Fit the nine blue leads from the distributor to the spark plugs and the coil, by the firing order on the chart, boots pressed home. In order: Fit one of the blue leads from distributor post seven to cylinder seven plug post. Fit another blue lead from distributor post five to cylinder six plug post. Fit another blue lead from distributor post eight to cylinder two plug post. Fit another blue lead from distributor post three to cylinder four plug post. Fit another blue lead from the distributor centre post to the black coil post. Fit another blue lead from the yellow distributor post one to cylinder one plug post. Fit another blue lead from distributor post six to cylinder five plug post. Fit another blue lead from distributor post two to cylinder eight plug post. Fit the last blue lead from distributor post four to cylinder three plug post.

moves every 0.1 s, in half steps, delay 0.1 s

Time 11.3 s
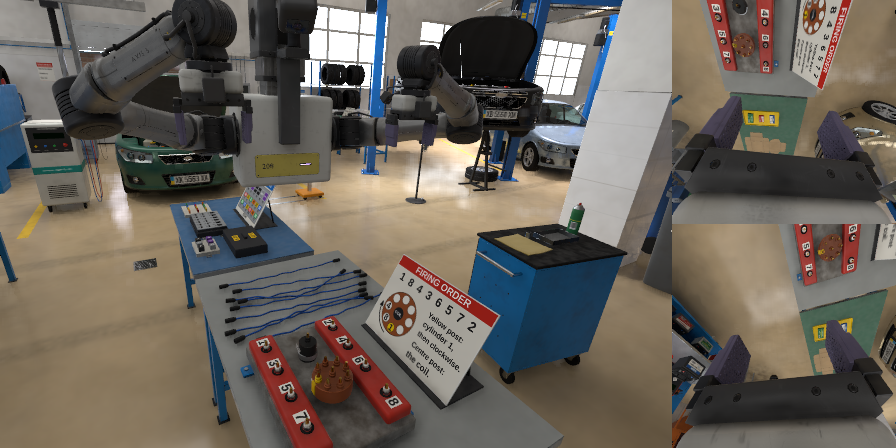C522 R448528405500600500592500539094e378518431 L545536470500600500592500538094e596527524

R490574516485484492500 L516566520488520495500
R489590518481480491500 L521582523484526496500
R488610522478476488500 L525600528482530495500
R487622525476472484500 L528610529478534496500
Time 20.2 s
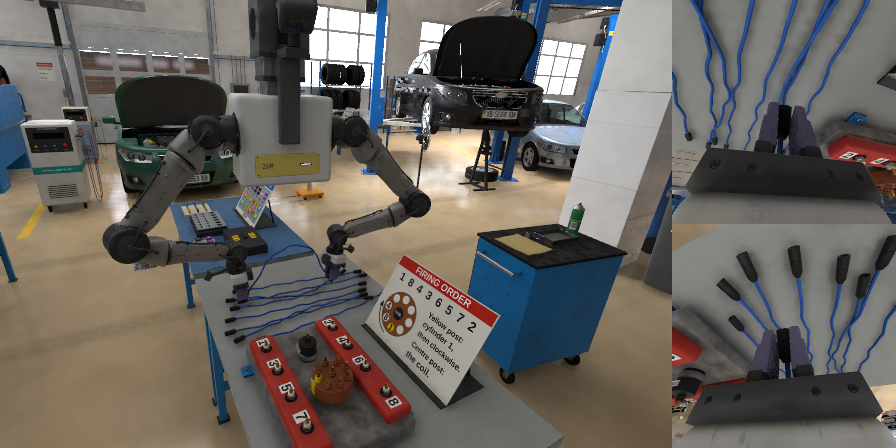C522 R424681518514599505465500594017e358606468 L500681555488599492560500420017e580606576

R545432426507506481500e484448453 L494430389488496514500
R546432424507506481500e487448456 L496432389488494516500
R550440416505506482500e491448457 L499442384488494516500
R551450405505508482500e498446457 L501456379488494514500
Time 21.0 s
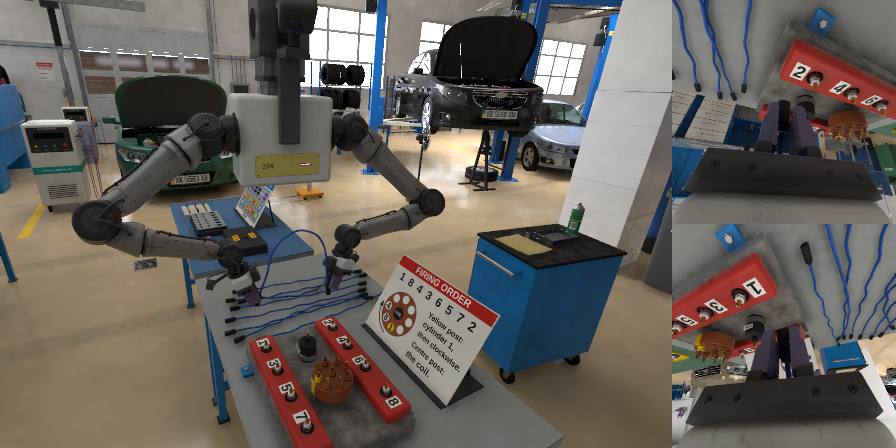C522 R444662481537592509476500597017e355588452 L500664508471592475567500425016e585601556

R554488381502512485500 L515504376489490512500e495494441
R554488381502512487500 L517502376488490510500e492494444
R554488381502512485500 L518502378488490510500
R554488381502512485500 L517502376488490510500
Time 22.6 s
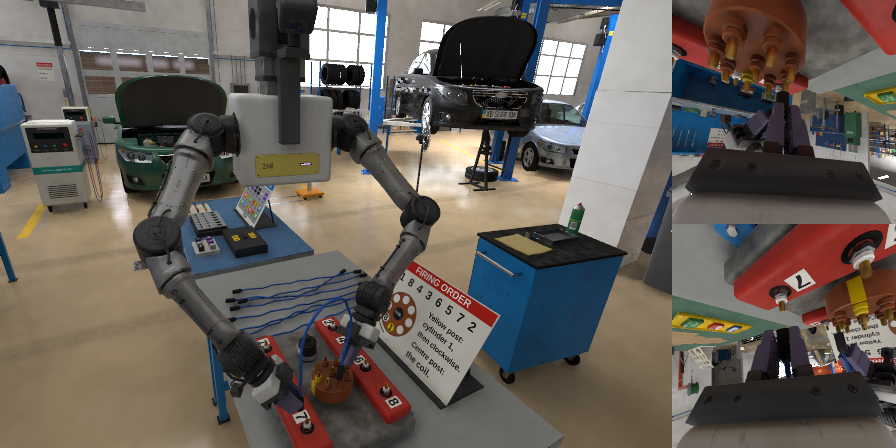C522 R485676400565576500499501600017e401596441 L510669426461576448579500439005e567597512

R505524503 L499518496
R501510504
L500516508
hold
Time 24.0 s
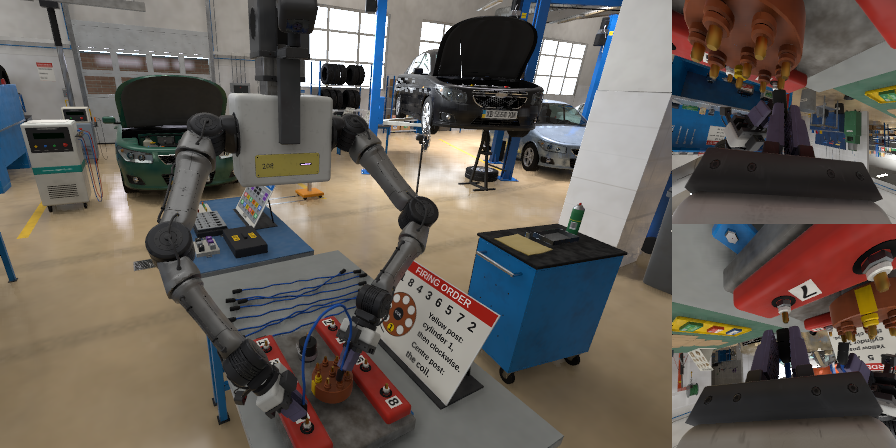C522 R486679400564577500499501600017e403598443 L510670424460576448580500440005e566597511

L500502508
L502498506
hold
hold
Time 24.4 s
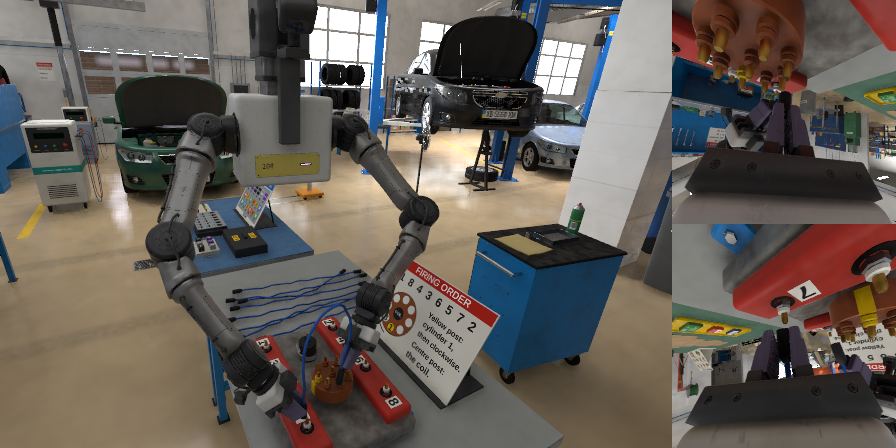C522 R485679400564577500499500600017e403598443 L510669425461577449580500440005e567597511

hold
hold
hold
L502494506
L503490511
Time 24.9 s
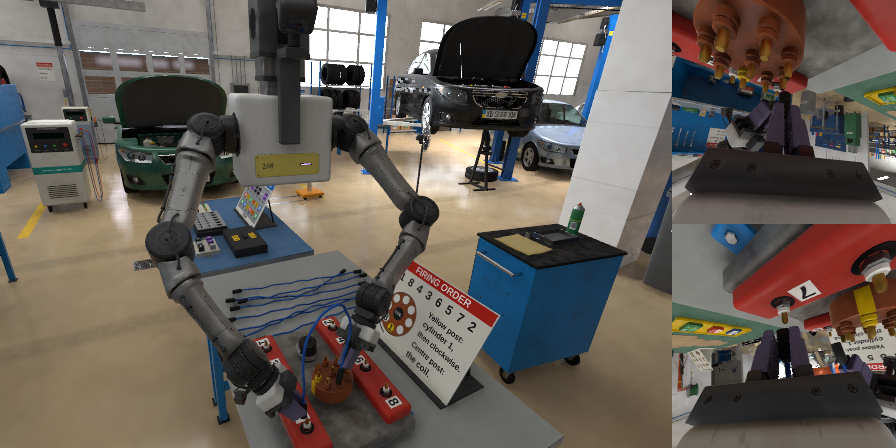C522 R485679400564577500499500600017e403598443 L510669425461577449580500439005e567597511

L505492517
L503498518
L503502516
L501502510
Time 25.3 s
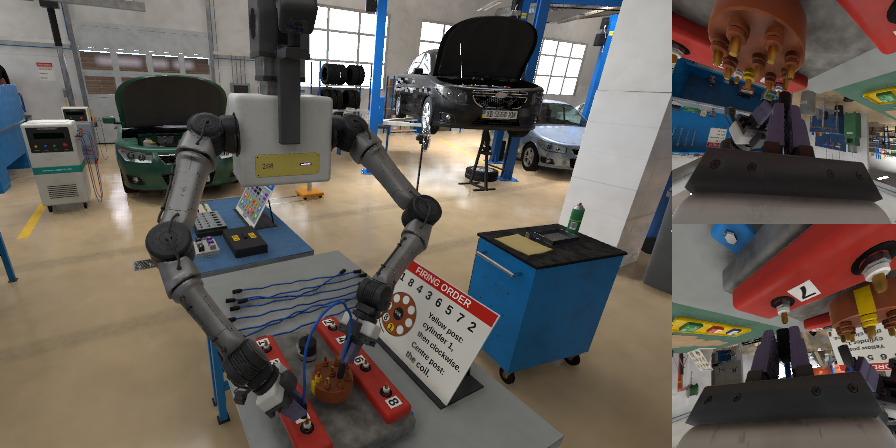C522 R485679400564577500499500600017e403598443 L511668429461577449580500440005e570597514

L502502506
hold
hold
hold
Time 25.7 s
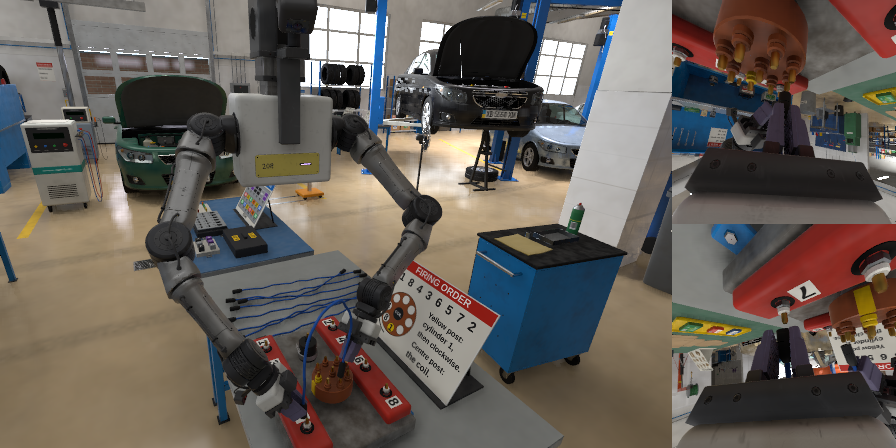C522 R485679400564577500499500600017e403598443 L511668430461577449580500439005e570597515

L500502500
L500506500499500498500
L499508498
L499508498
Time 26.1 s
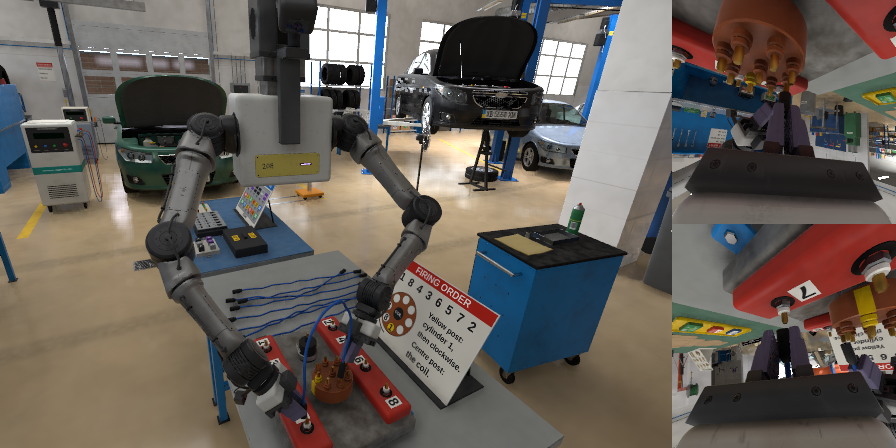C522 R485679400564577500499500600017e403598443 L512669430462577449580500439005e570597515

R500500500 L499506496
L496506493
L495504491
L495504491
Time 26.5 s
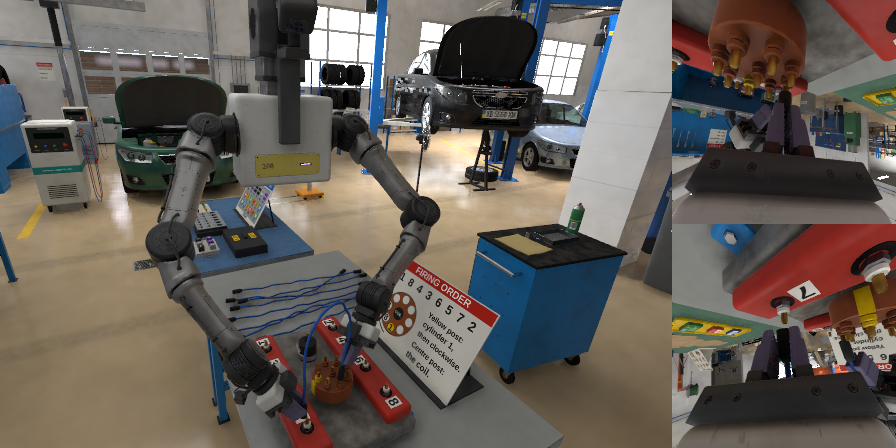C522 R485679400564577500499500600017e403598443 L511670429461577449580500439005e569598514

L496506493
L496508495
L499510498
L500510500
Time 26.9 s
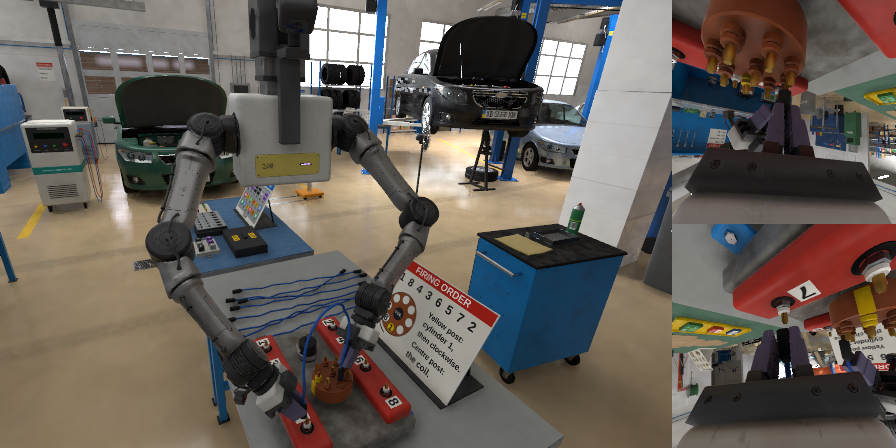C522 R485679400564577500499500600017e403598443 L511671427461577448580499439005e567598513

L499510502
hold
hold
L498500501
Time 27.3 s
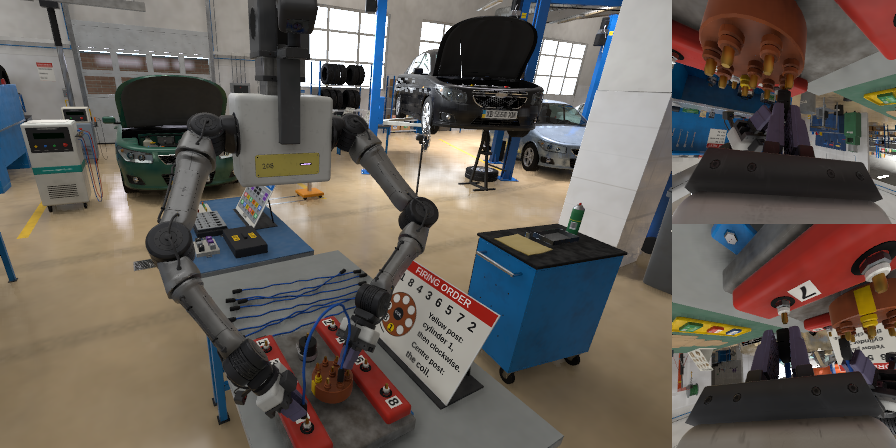C522 R485679400564577500499500600017e403598443 L511671427461576448580499439005e567598513

hold
L500502500500500500500
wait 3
R502500501 L498502501
R507502502
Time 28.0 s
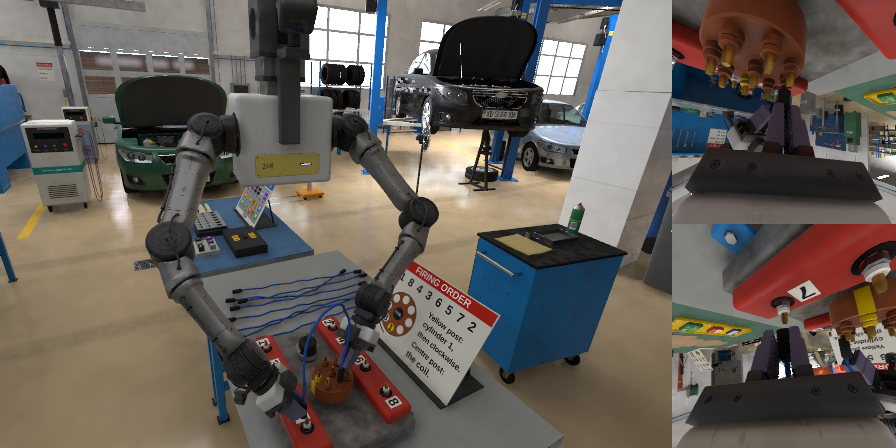C522 R485679400564577500499500600017e403598443 L511671427461577449580499439005e567598513

R509504503
R507504504 L498502501
R505504503
hold
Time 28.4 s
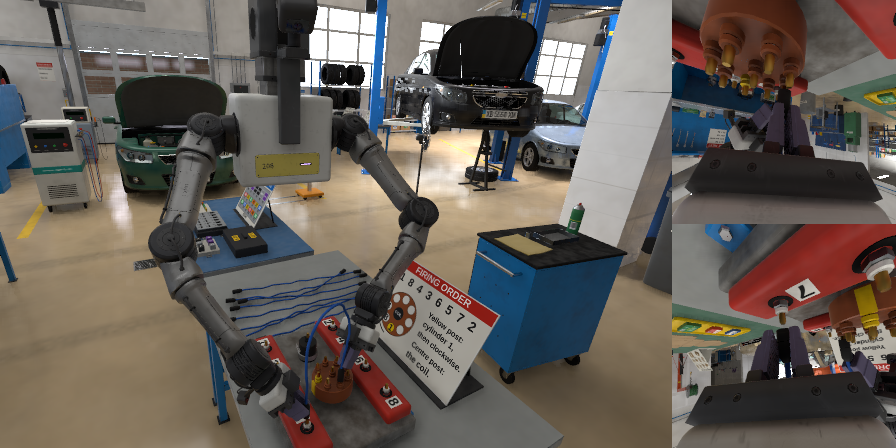C522 R487680401564577500499500600017e405599443 L510671427461577448580499440005e567598513

R502502501
R500504500 L498502501
R500506500
R500508500
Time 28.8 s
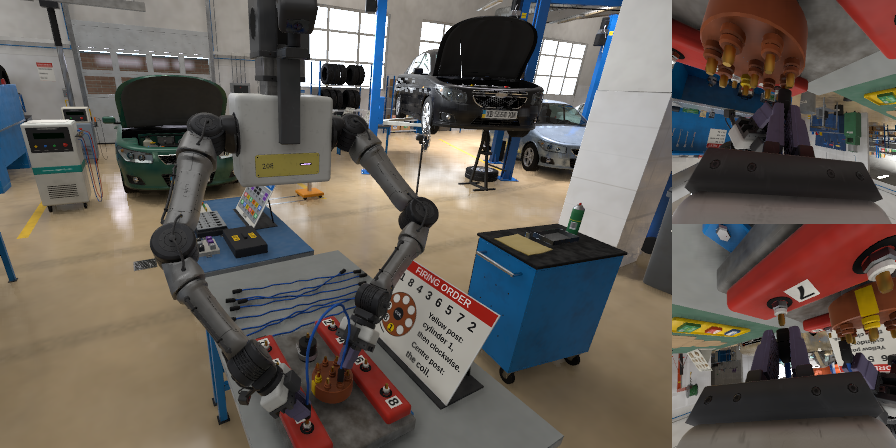C522 R488681401564577500499500600017e406599444 L510671427461577448580499440005e567598513

R500508500
R500510500
R500510500 L498504501
R498510501 L498508501
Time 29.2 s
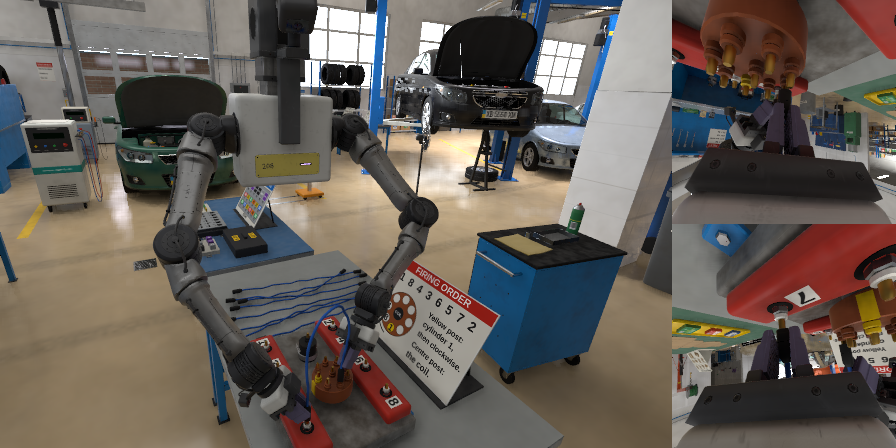C522 R488682401564577500499500600017e407600444 L510671427461577448580499440005e567598513

R499512502 L498510501
R499514502 L499512502502500501500
R499516502 L499514502
R499516502 L499516502
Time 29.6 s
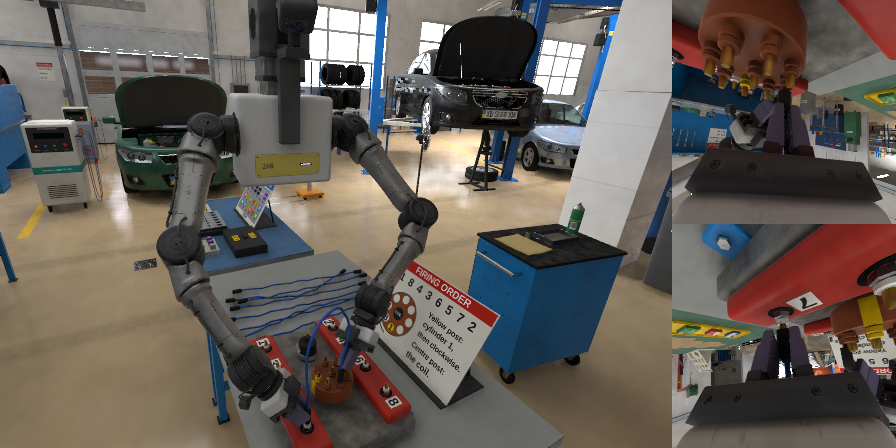C522 R488684401565576500499500600017e408602446 L510672427461576448580500440005e567599512

R499518502 L499518504
R499522502 L500520506
R499520502 L500520506
hold
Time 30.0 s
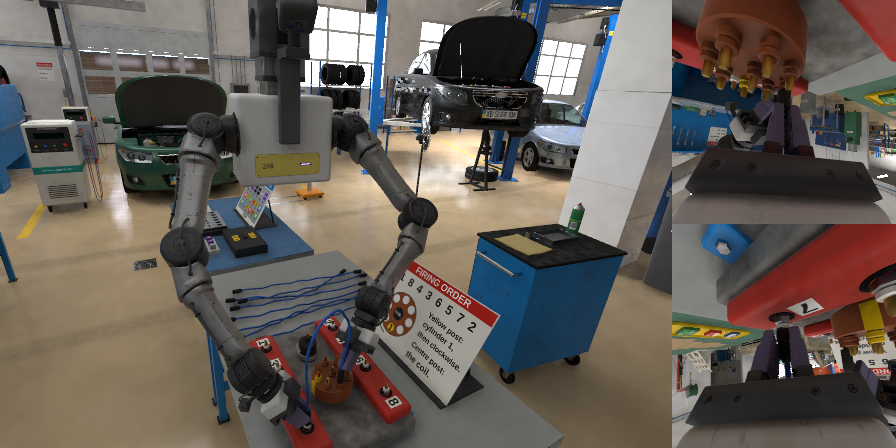C522 R488685400565576501499500600017e410603447 L510673427460576448580500440005e566599512

L499514504
hold
hold
R499508502 L499506502
R501500502 L499500502
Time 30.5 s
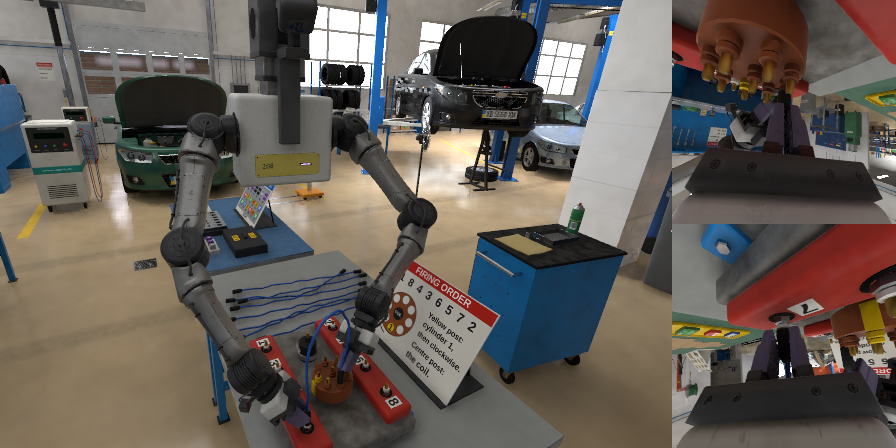C522 R488685400565576501499500600017e410603447 L510673427460576448580500439005e566599512

L498500501
hold
hold
hold
L500500500
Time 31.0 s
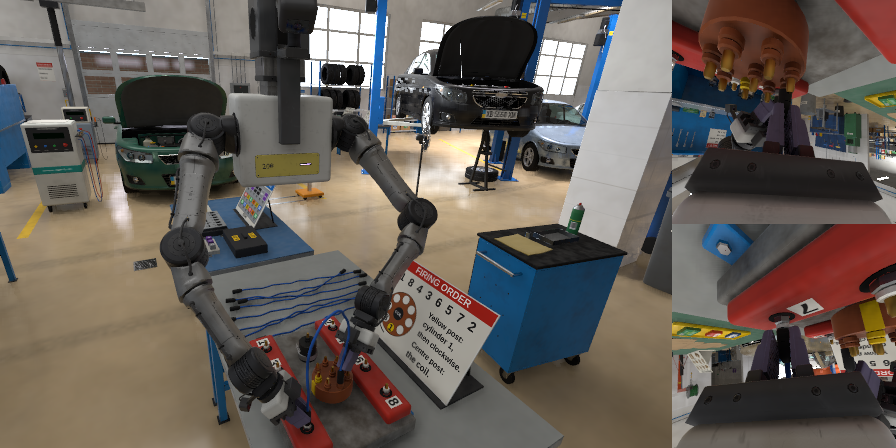C522 R488685401564576500500501600017e410602446 L510672427461577449580500439005e566599512

hold
hold
hold
L500500500
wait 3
R500498500500500500510 L500500500500500500517
R500498500500500500506
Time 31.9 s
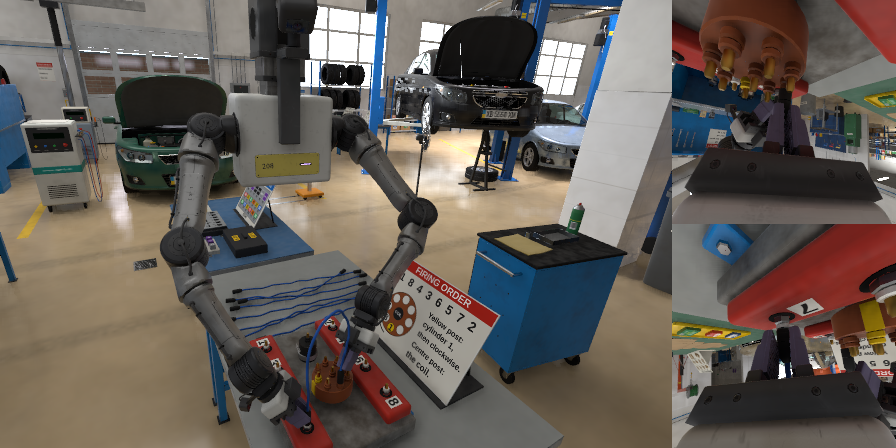C522 R488685401564577500500501600017e410602446 L510672427461577449580501439005e566599512

hold
hold
hold
R498500501
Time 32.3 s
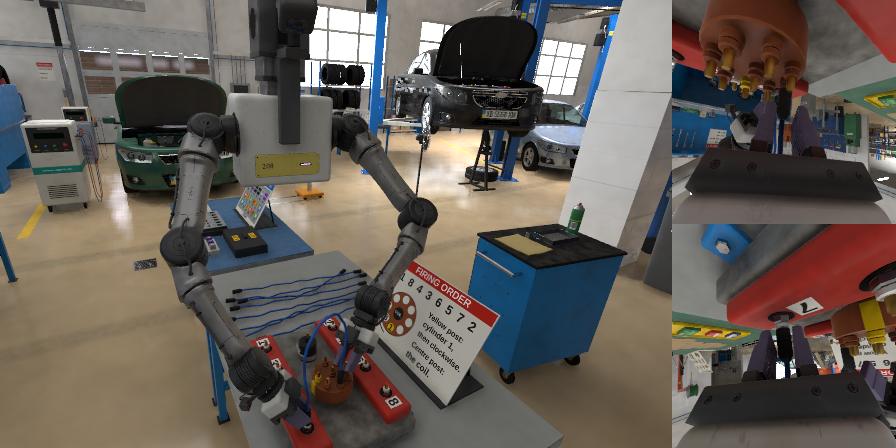C522 R488685401564576500500501600023e410602446 L510672427461577449580501439022e566599512

R496498499 L501500504
R484484503 L508490514
R473464506 L518480524
R462440511 L524468530
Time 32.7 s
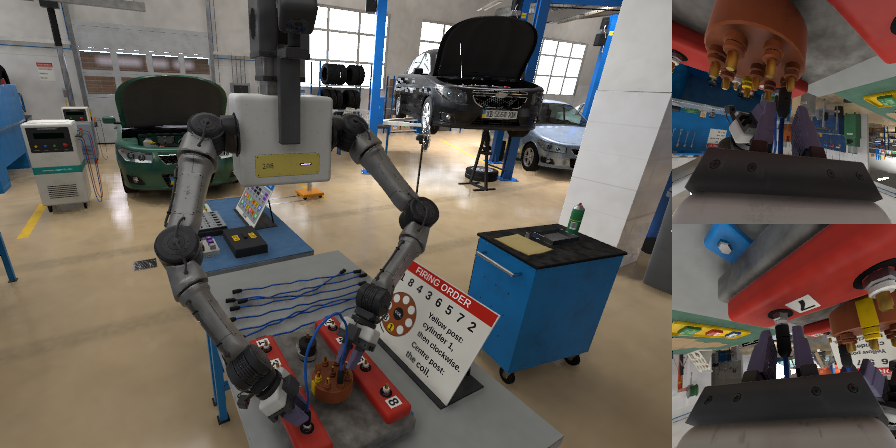C522 R485681401564577500500501600023e403600444 L512670430461577449580500440022e569598515

R459424523 L525462536
R460410539e407420461 L526466538
R460410562501498502504 L524476545500502500504
R454428585502496506500 L518488566503504497500
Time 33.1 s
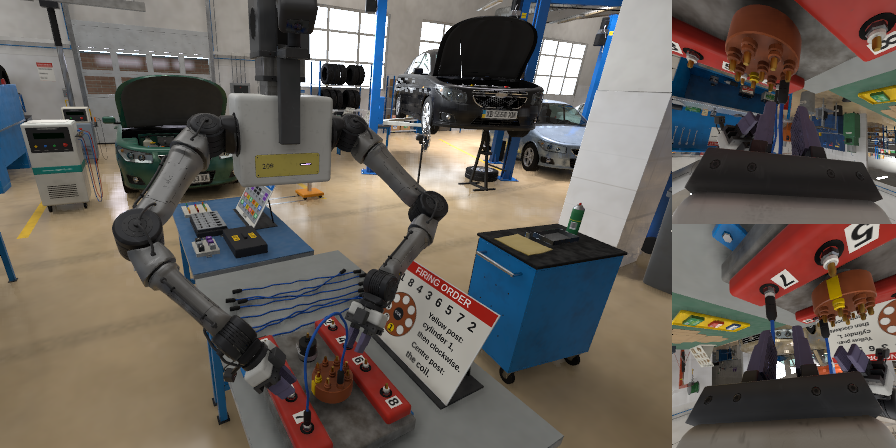C522 R477666407564577499500501600023e388589438 L517664437461577449580500440022e576595521

R449454603502492508509 L510498591507506494509
R446482614501490510500 L503506614508510493500
R445498617500488513512 L500510625510512493510
R447506616500488515500 L499510628512512490500
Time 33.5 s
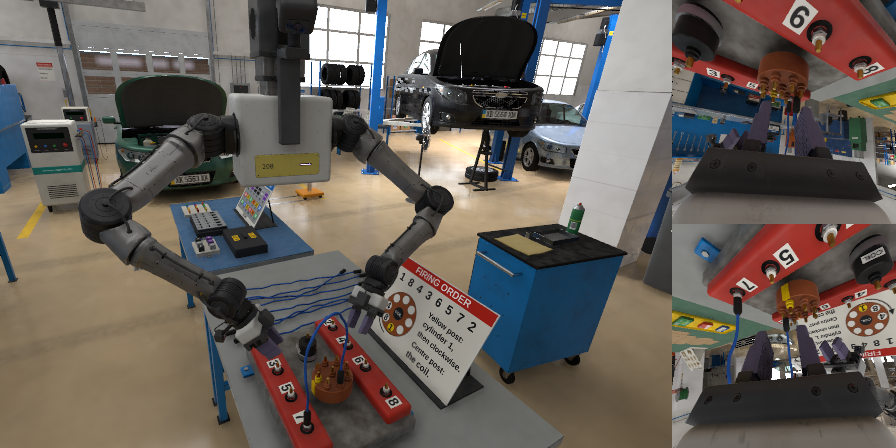C522 R465658432558582503493501600037e369577438 L519663460462581456576500434037e586594537

R447508616500488515505 L497510630512512490505e528486567
R446508614498490515500 L497510630512512490500
R446508614498490515505 L499510630512512490505
R446508614498488515500 L497512630512512490500
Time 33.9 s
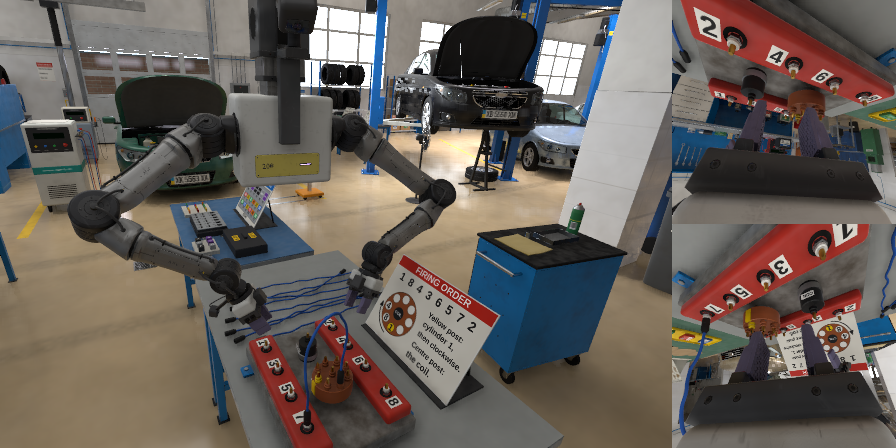C522 R454659456548587506486501599047e359581445 L519665488465587466570500428047e591591552

R446508614498488515505e473518529 L497512630511512488505
R446508612498488513500e477518528 L499510630509512489500
R446508612498488513505 L499510628509512489506
R446510612498490515500 L499510630511512488500
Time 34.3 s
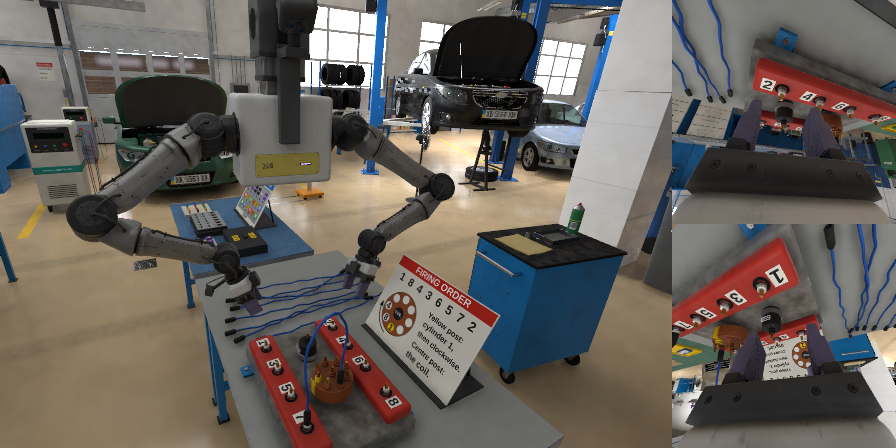C522 R444661477540591508478501598056e355584450 L519667512469592474564499423056e593589563

R445514610495490518503 L501512629512512486500
R446528604493490525500 L509518627515512481500
R446542598491492532500 L516524625519512473500e496496537
R449554586490492536500 L524528616522512468500
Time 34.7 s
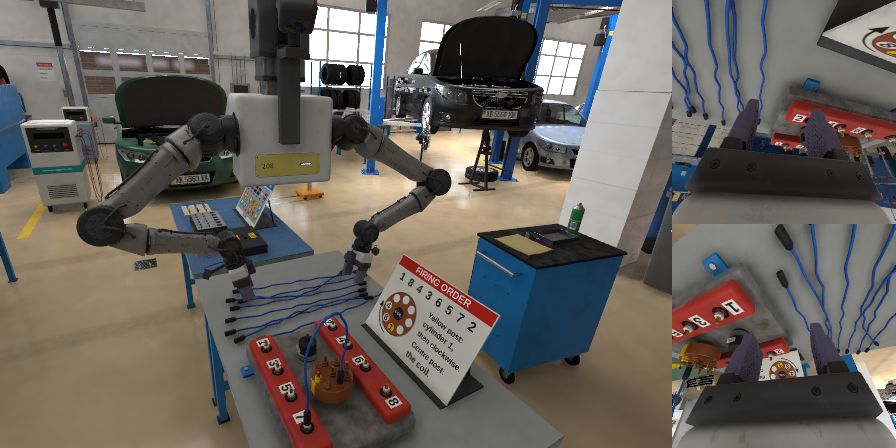C522 R432665500524597507471501596060e353593458 L520670539479597486557500418058e594586576

R448562576487494541500e548572536 L530532608523510464503
R450564571485494542500e553572538 L533534605524510462500
R452566571485494542500e554572549 L533534603524510462500
R452566571485496542500e553570559 L528534602524510462500
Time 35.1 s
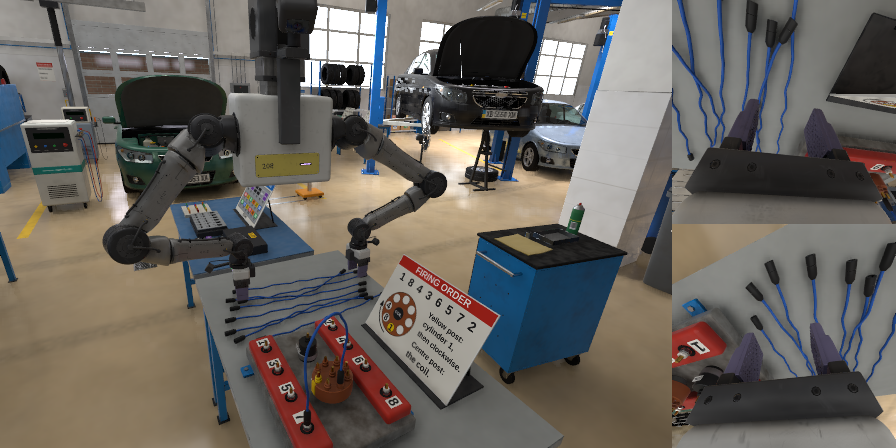C522 R420680518492600496466501594060e364611469 L527678565508600504549500413058e591590582

R452566571483496543500e553568566 L528536602521508460503
R454564570483494543500e553562572 L528534602521508460500
R456564570485494542500e551556579 L528534600521510460500
R459558565485496540500e549548581 L526534593520510461500
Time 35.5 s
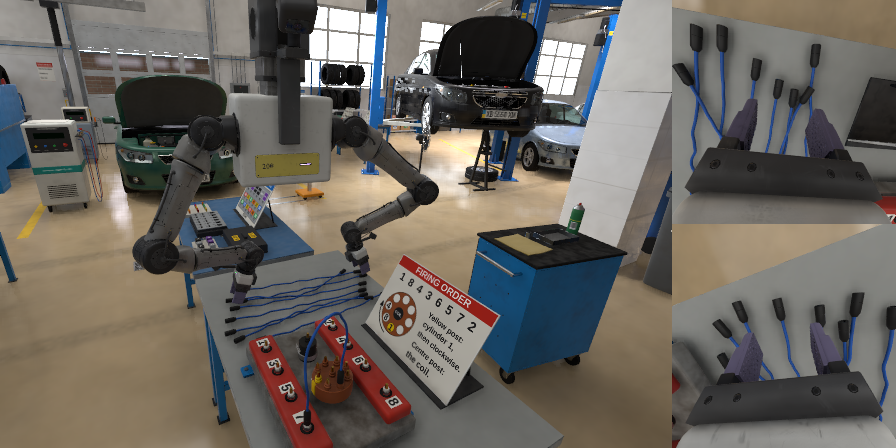C522 R412692531466593486463501593060e373622480 L533684584534593517544500410061e586596585

R463548557483498541500 L520536582518508461500
R477524540484498536500 L514536554516504464500
R490504524487498533500 L507536529515502466500
R497492509490500528500 L498532509512502471500
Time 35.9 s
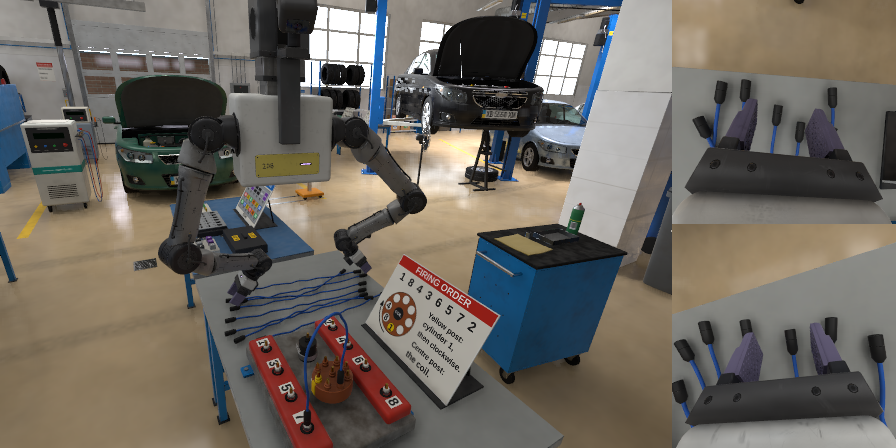C522 R405700542440575474461500592060e384631498 L537693599561575526539500408061e574608587

R499486504492500521500 L497526503510500478500
R502488501493500517500e530506503 L498520501507500483500
R502492499493500512500e535506492 L499514498505500488500
R504496499e524502491 L499508498
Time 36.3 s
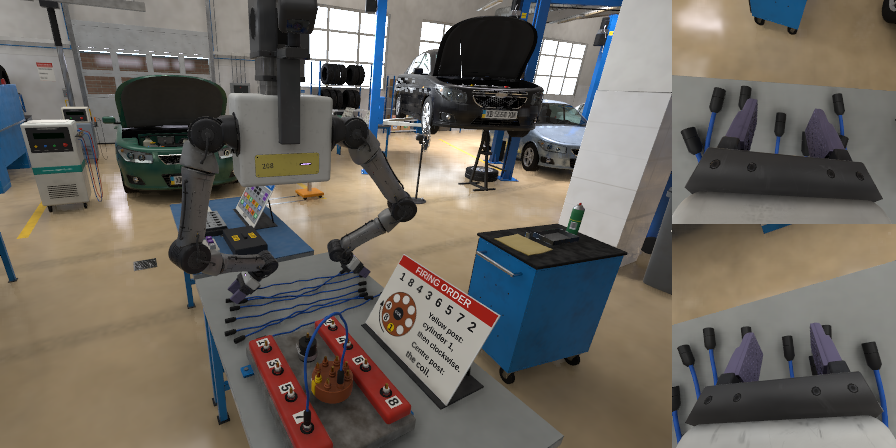C522 R405698543430565470461500592060e390633500 L537697600570565529539500408061e567615585

L498504499501500498500
hold
hold
hold
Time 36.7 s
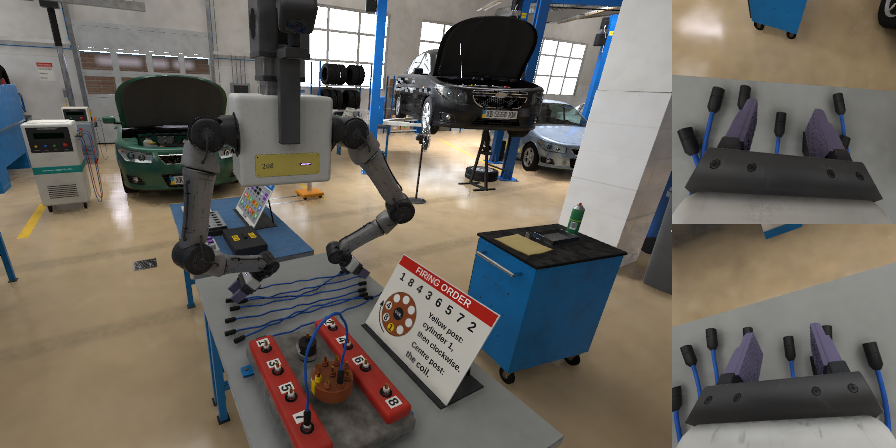C522 R405698543430564470461501592060e391633500 L536698600571564530539500408061e566616585

hold
hold
R499498498
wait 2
R500502500501500502464 L500502500500498500466
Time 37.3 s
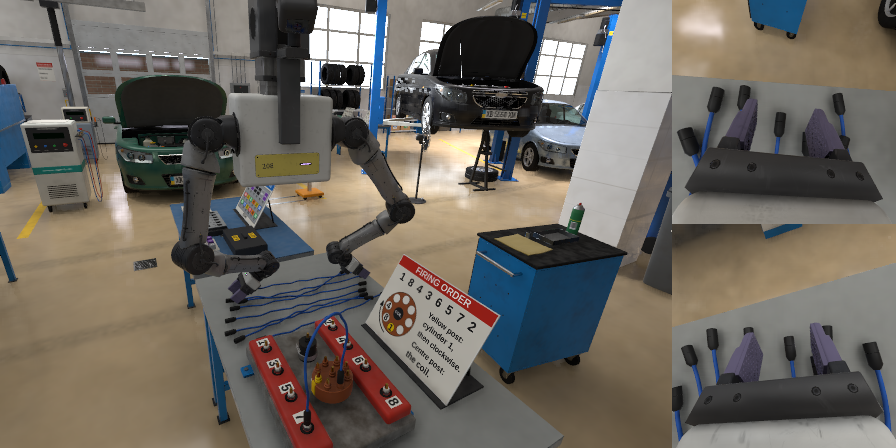C522 R405697543430564470461501592060e391633499 L536698600571564530539500408061e566615585

R500512500 L502512499
R500526500 L502524499
R499538498 L502536499
R498544499 L500542500
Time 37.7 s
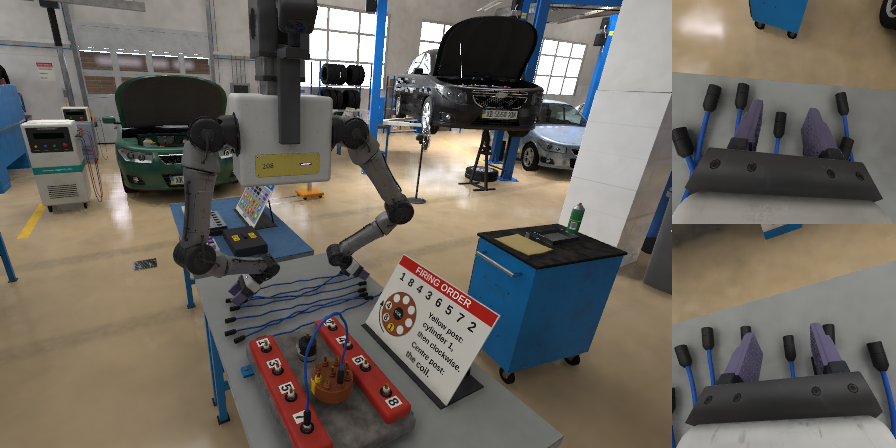C522 R405701543429564470461500592056e392633500 L537701600571564530539500408045e565616585

R498542501 L499542498
R501536502 L500536500e481516487
R502526499 L500528500
R501518498 L499520498
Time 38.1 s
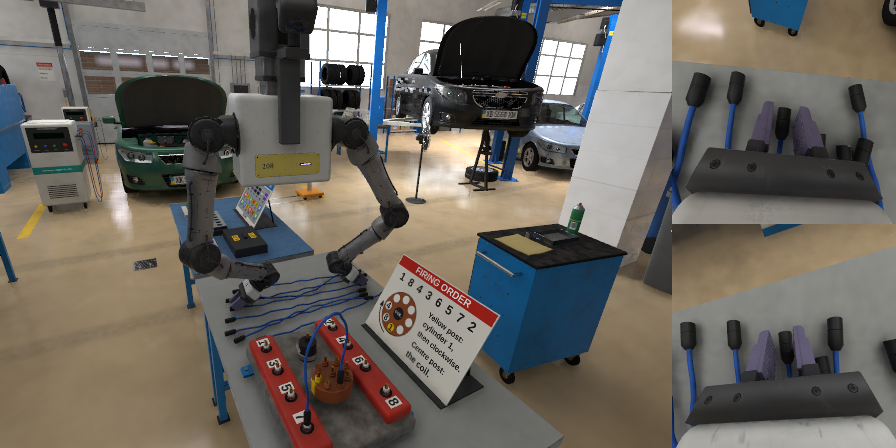C522 R405710543429564470461500592024e395634504 L537710599571564530539500408027e560621582

R500510500
hold
R499504502501500498476 L498506501499500502473
hold
hold
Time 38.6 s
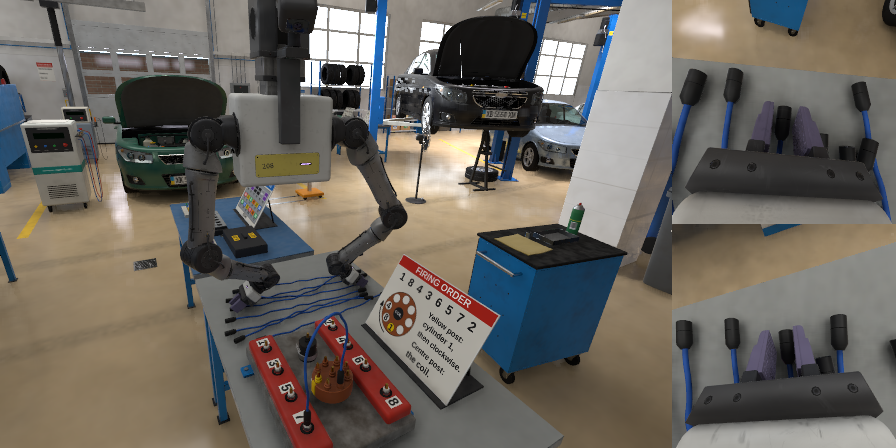C522 R405711542429564470461500592024e395634505 L537711599571564530539500408027e559621582

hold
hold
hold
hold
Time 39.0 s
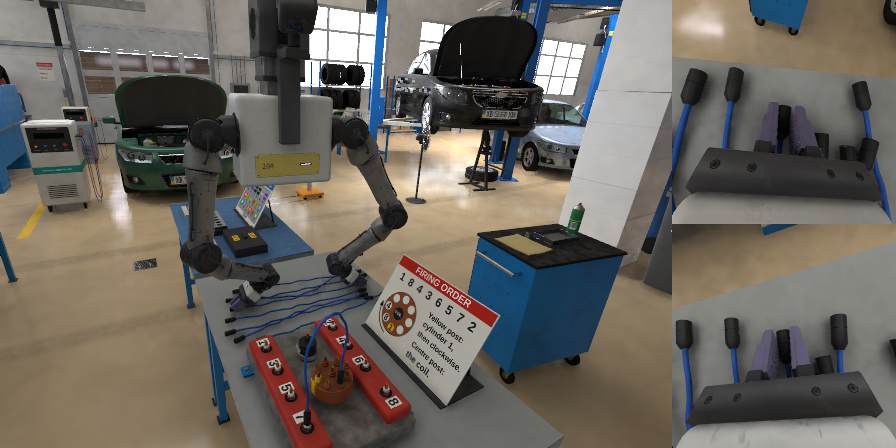C522 R405711542429564470461500592017e395634504 L537711599571564530539500408017e559621582

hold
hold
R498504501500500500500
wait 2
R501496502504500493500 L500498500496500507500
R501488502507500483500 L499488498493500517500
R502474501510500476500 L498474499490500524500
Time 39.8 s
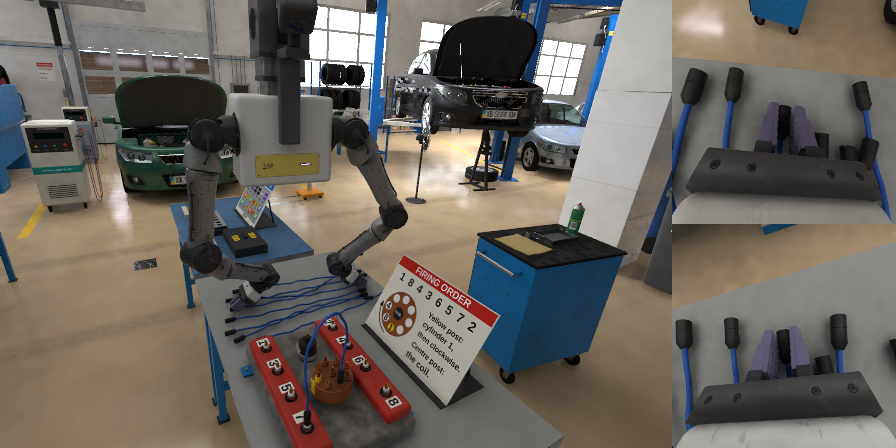C522 R405710543432567471461500592017e393634502 L537710599568567529539500408017e562619583

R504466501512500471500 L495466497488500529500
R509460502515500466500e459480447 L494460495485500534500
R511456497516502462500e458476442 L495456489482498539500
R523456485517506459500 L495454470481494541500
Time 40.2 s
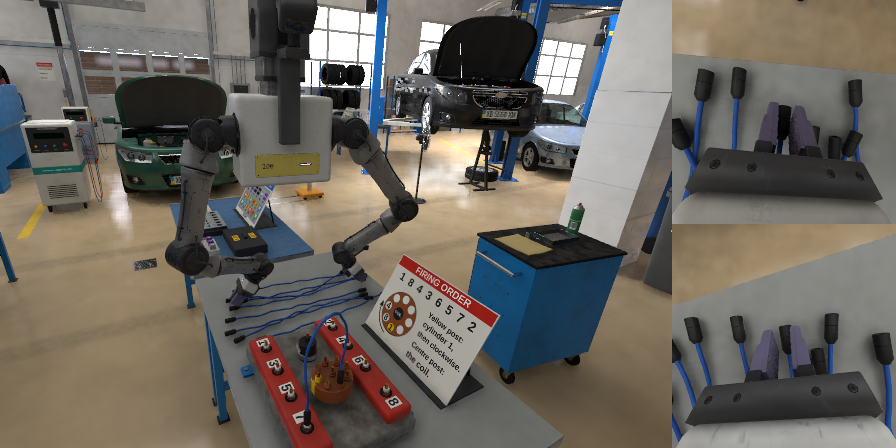C522 R407702543449583478461500592016e384630492 L535703599552583522540500408017e575608586

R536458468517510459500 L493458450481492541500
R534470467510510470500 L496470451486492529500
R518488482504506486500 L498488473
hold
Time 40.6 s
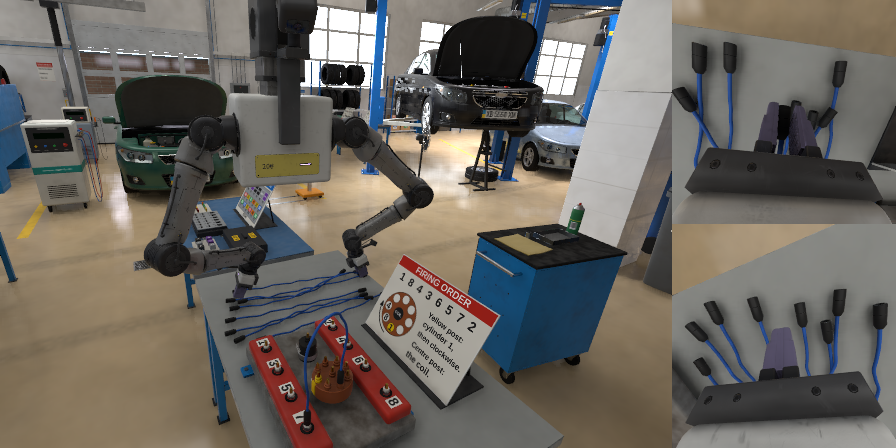C522 R413695538470595489466501594000e378625483 L535695590529595514544500410017e584598587

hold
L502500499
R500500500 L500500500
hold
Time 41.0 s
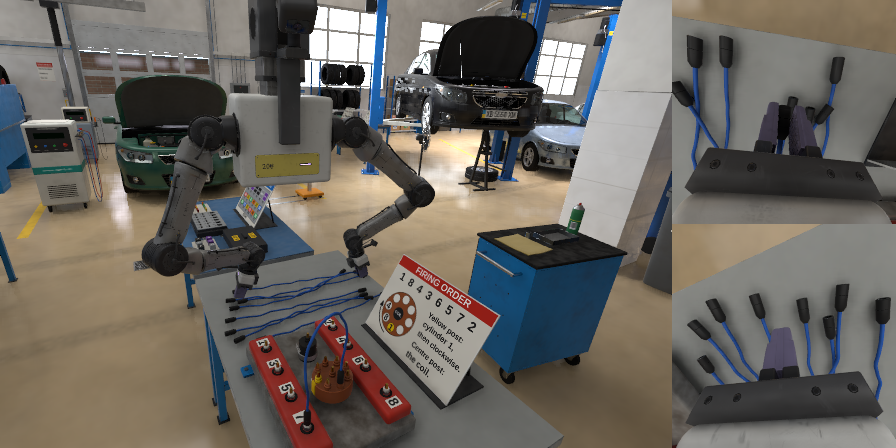C522 R413695538470595489467500594000e378625483 L534695590529595514544500410017e583599587

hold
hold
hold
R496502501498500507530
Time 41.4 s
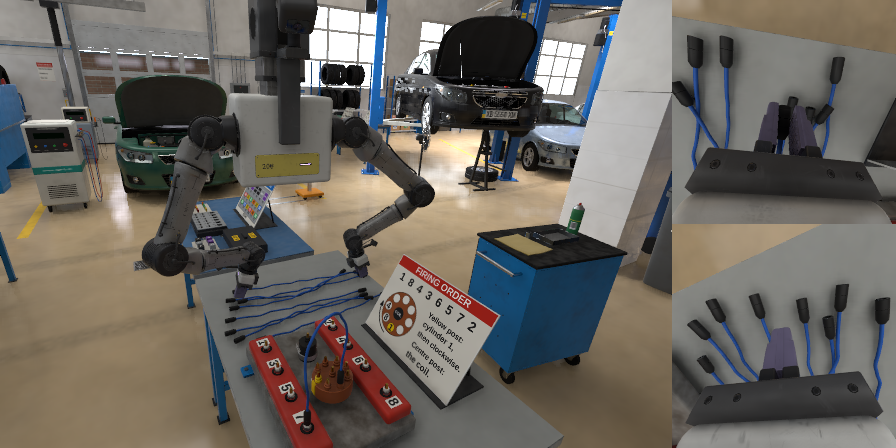C522 R413695538470595489467500594000e378625483 L534695590529595514544500410017e583599587

R491502505496498514500
R488502508494498521500
R484504509491498526537
R480506510486498531500
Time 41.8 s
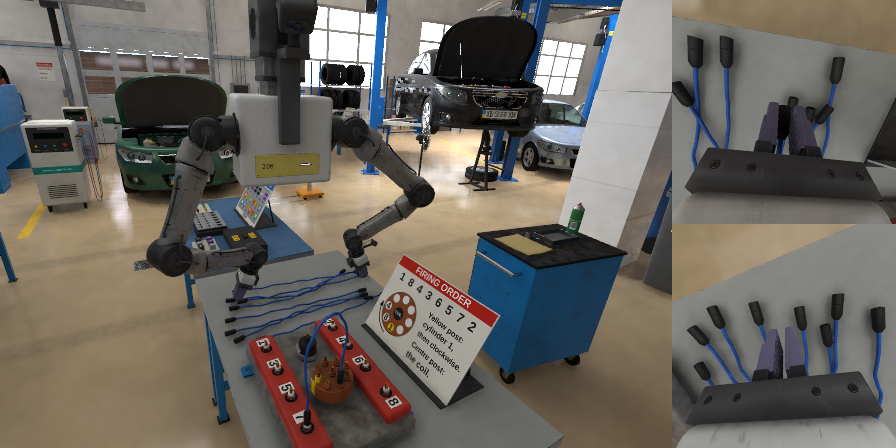C522 R410695539457589484466500594017e381627487 L534695590529595514544500410017e583599587

R479506513485496534531
R481504512487496533500
R484504509488496531521
R485504507491498526500
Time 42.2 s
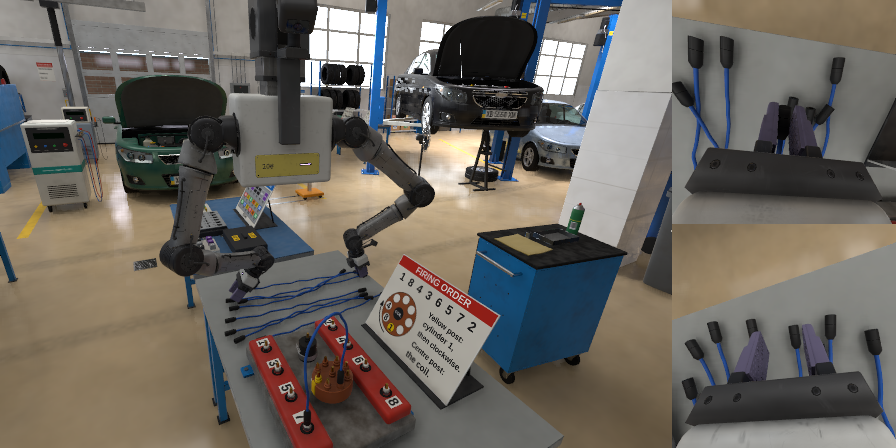C522 R406697541438575475463500593053e386631495 L534695590529595514544500410017e583599587

R488504508492498521507
R490502507494498516500
R493502504495498512500
hold
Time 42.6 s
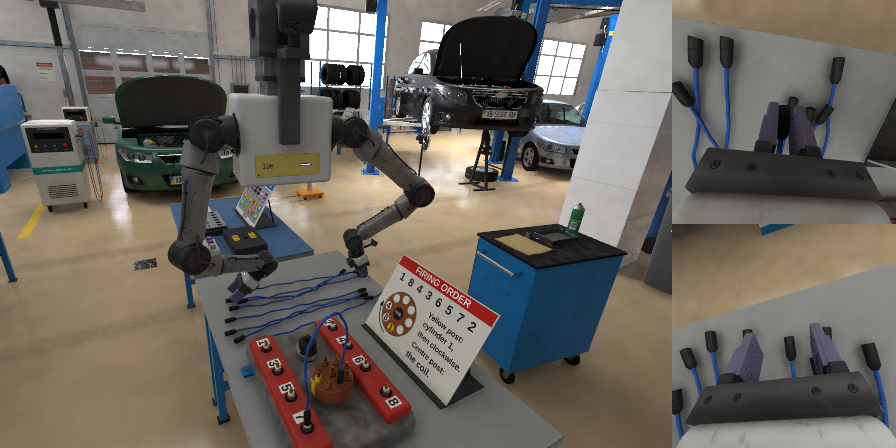C522 R404697543430565471462500592060e389633499 L534695590529595514544500410017e583599587

hold
hold
R496512501500500500465
R496526499
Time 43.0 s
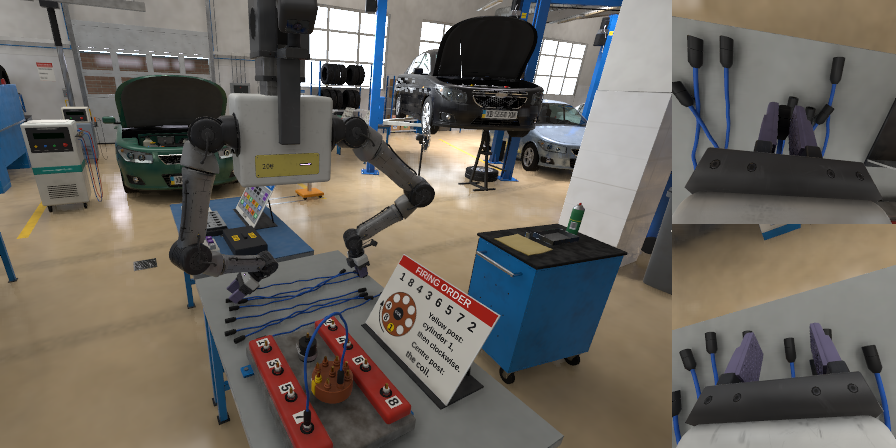C522 R404698543429564471462500592060e389633500 L534695590529595514544500410017e583599587

R496538499e514504506
R496544499
R498542501
R499536502
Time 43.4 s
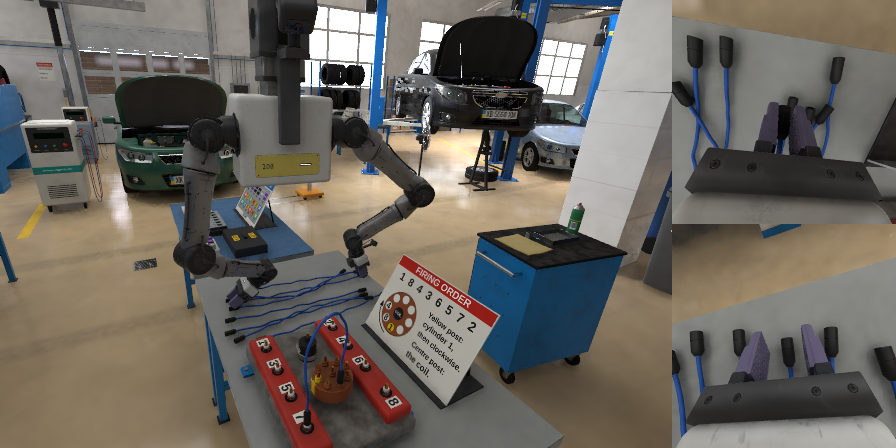C522 R403707543429564470461500592033e392634502 L534695590529595514544500410017e583599587

R500528500
R501520498
hold
hold
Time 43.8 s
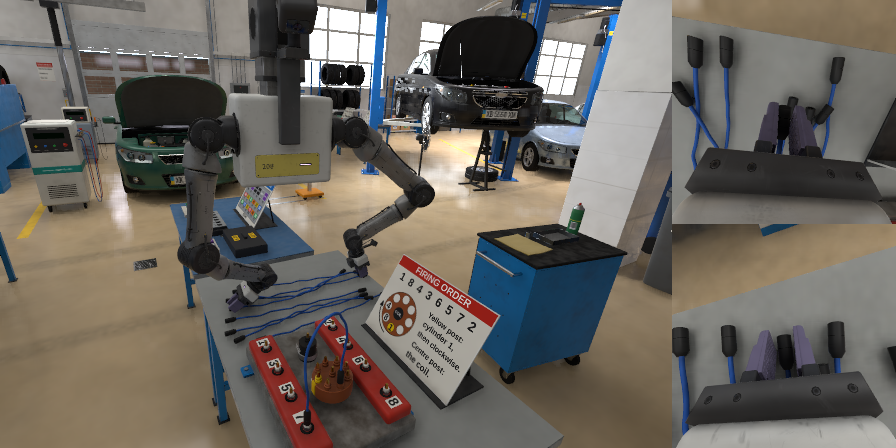C522 R403711543429564470462500592025e394634504 L534695590529595514544500410017e583599587

R500504500500500500476
hold
hold
hold
